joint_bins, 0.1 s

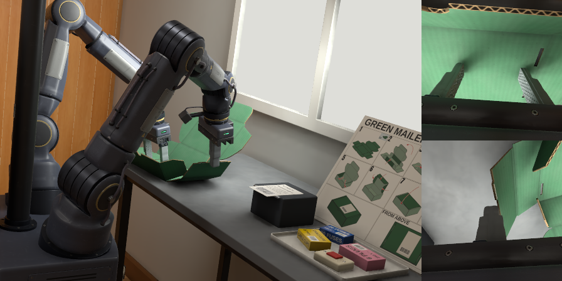R joints -22 27 9 94 -24 57 42, 475 -30 88, 20 15 -97, 1 99 16, 0. L joints -9 15 -7 113 -28 44 24, 441 231 16, 21 2 -98, -8 100 0, 79. Torso joints 349. Base. Camera -486 -1507 524, 53 82 -21, 85 -51 13

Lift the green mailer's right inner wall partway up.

123 139 134 108 129 151 132 0 128 128 128 128 128 128 128 185 128 128 128 128
